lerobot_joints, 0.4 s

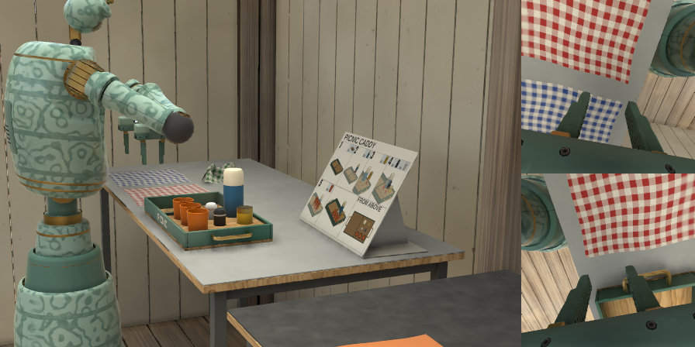R joints 66 38 -75 142 119 -132 55, 281 -128 148, 0 1 -100, 100 2 0, 46. L joints 68 38 -78 142 118 -130 57, 276 131 144, -1 1 -100, -100 -1 1, 47. Torso joints 340. Base. Camera -256 -2447 556, 36 91 -19, 93 -37 0
{"right_j1.pos": 65.7, "right_j2.pos": 38.0, "right_j3.pos": -75.3, "right_j4.pos": 141.7, "right_j5.pos": 119.1, "right_j6.pos": -132.3, "right_j7.pos": 55.4, "right_grip.pos": 42, "left_j1.pos": 67.6, "left_j2.pos": 38.2, "left_j3.pos": -78.3, "left_j4.pos": 141.9, "left_j5.pos": 118.1, "left_j6.pos": -130.4, "left_j7.pos": 56.8, "left_grip.pos": 43, "t1.pos": 339.8, "forward.pos": 0.0, "left.pos": 0.0, "turn_left.pos": 0.0}

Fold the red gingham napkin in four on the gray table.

{"right_j1.pos": 59.1, "right_j2.pos": 37.7, "right_j3.pos": -77.1, "right_j4.pos": 141.0, "right_j5.pos": 110.5, "right_j6.pos": -132.0, "right_j7.pos": 53.6, "right_grip.pos": 38, "left_j1.pos": 61.4, "left_j2.pos": 38.3, "left_j3.pos": -79.7, "left_j4.pos": 141.0, "left_j5.pos": 110.2, "left_j6.pos": -129.8, "left_j7.pos": 54.6, "left_grip.pos": 36, "t1.pos": 339.7, "forward.pos": 0.0, "left.pos": 0.2, "turn_left.pos": 0.0}
